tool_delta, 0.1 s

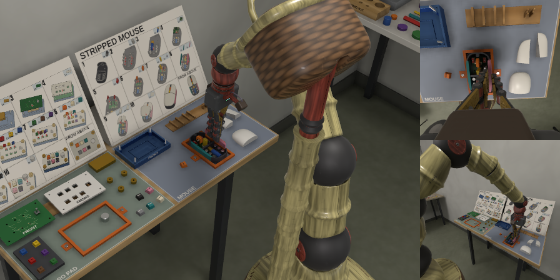R 92 1273 1447, -4 100 3, 71 1 70, 7. Base. Camera 1327, 4 67 74, 100 -6 0

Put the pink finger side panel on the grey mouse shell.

R500500501500498500493 B500500500
